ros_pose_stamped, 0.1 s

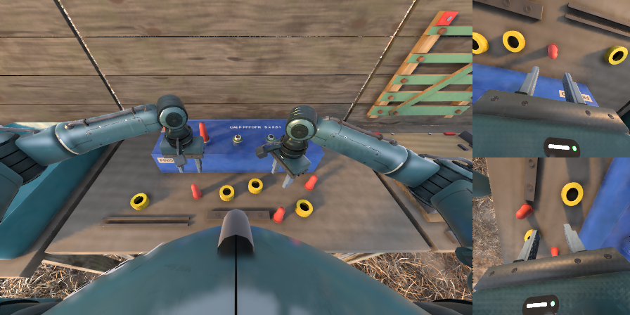R 401 -143 137, 0 1 -100, 90 43 1, 49. L 428 149 149, 1 1 -100, -1 100 1, 48. Base. Head 0 48. Camera 108 0 554, 67 0 -74, 0 -100 0
right_pose: {position: {x: 0.4012, y: -0.1431, z: 0.1373}, orientation: {x: -0.536, y: -0.844, z: -0.005, w: 0.001}}
right_gripper: {position: 0.0492}
left_pose: {position: {x: 0.4279, y: 0.1490, z: 0.1489}, orientation: {x: -0.003, y: 1.000, z: 0.007, w: 0.003}}
left_gripper: {position: 0.0478}
base: {forward: 0.0000, left: 0.0000, turn_left: 0.000}
head: {pan: -0.001, tilt: 0.835}

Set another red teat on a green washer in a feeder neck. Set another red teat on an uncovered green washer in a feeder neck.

right_pose: {position: {x: 0.3730, y: -0.1443, z: 0.1281}, orientation: {x: -0.600, y: -0.800, z: -0.002, w: 0.005}}
left_pose: {position: {x: 0.4157, y: 0.1512, z: 0.1301}, orientation: {x: -0.003, y: 1.000, z: 0.007, w: 0.002}}
head: {pan: 0.000, tilt: 0.833}
